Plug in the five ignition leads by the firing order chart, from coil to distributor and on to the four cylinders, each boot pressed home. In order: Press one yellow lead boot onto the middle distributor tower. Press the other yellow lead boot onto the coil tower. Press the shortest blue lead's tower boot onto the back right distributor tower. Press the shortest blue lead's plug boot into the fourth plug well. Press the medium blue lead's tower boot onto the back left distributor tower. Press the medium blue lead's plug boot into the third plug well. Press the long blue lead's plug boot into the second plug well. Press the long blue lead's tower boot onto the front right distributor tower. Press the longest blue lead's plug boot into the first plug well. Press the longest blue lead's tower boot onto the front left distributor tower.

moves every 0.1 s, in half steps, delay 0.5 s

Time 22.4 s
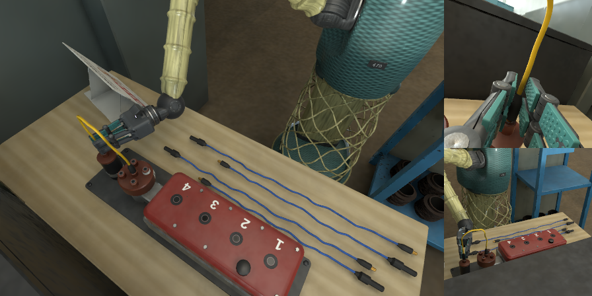C555 R418637353421504438438500579015e489553473

R498524500
hold
hold
R498514500
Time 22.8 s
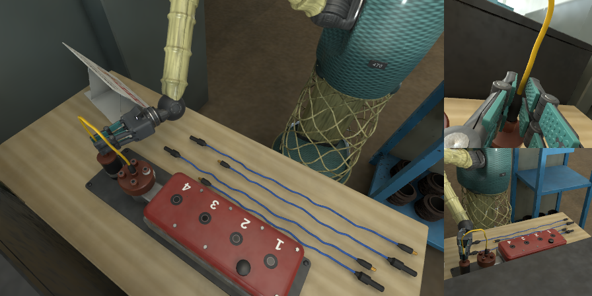C555 R418638353421503439439500579015e489554472

R498504500e506488499
R498500500e506490497
R500498498e502496500
hold
hold
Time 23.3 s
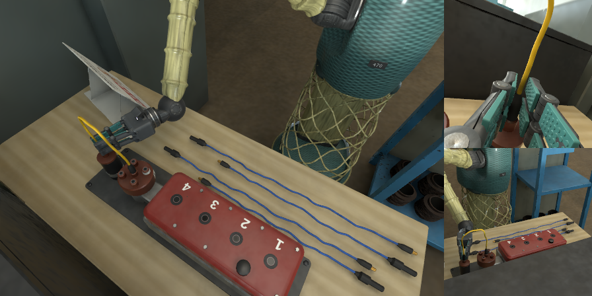C555 R418638353421503439439500579015e489554472

R500500500500500500511
hold
hold
hold
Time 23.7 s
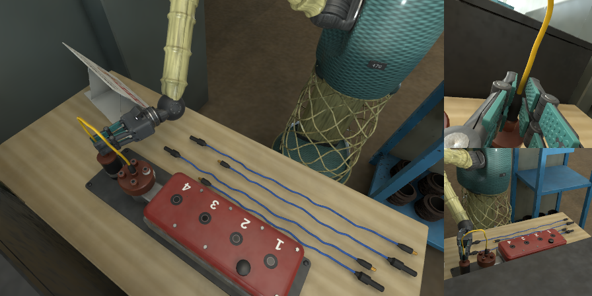C555 R418638352421505439438500579015e489553472

hold
hold
R515496508
R532492518502500502500
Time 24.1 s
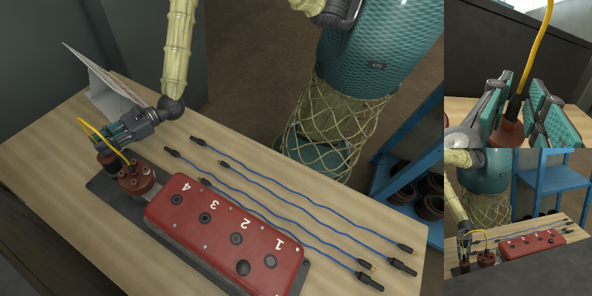C555 R418638353421505439438500579026e489553472

R551490524514496502500
R565492523529492503503e531436504
R566496516541490503500e548414482
R561500509549486504500e564404462
R559504503553484502500
